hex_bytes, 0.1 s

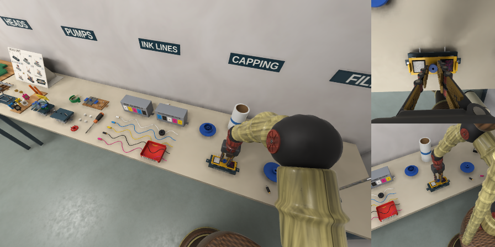R 238 856 395, 0 100 -1, 95 0 -31, 23. Base. Camera 934, 0 78 62, 100 0 0

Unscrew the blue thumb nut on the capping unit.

8008008008037FC876BCE800800800
